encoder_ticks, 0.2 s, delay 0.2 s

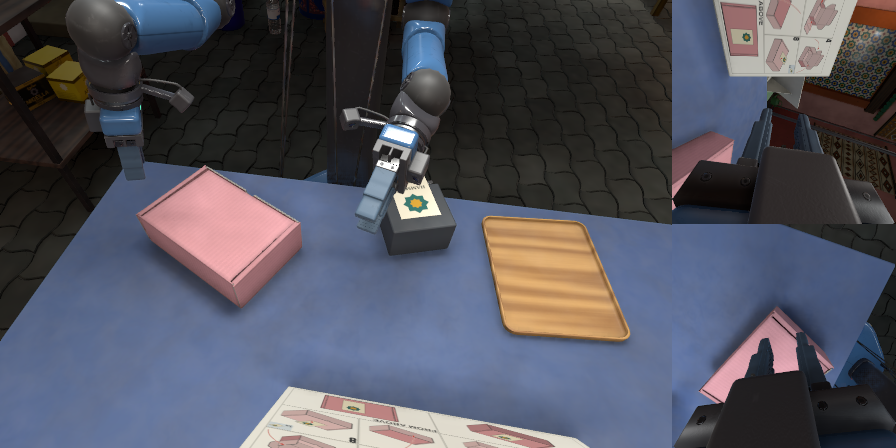R joints -14 24 89 -9 -108 59, 576 -126 178, 11 -13 -98, -75 -67 0, 30. L joints 15 -13 114 30 -33 59, 559 279 220, 95 -3 -30, 30 -1 95, 30. Torso joints 741. Base. Camera 904 373 638, -59 -24 -77, -40 92 2
1888,2317,3063,1941,817,2719,30,2215,1904,3340,2392,1674,2718,30,741,0,0,2048

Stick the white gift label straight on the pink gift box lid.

1889,2317,3063,1942,818,2718,30,2213,1905,3340,2389,1675,2721,30,741,-21,-95,2162
